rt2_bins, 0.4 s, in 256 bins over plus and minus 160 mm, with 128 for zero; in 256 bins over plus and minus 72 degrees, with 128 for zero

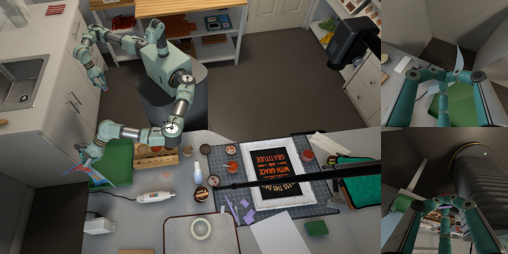R 369 -262 199, -3 34 -94, -91 38 17, 1, tips 0 -8 146, 7 1 146, -9 7 147. L 697 227 298, 75 -13 -64, 17 -91 38, 0, tips 0 7 132, 7 0 132, -4 -5 132. Base. Camera 542 931 1280, -30 -44 -84, -76 65 -7

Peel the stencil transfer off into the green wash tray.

0 128 128 128 128 128 128 255 128 128 128 128 128 128 128 128 128 119 124 116 128 129 129 247 128 128 128 128 128 128 128 128 128 128 128 128
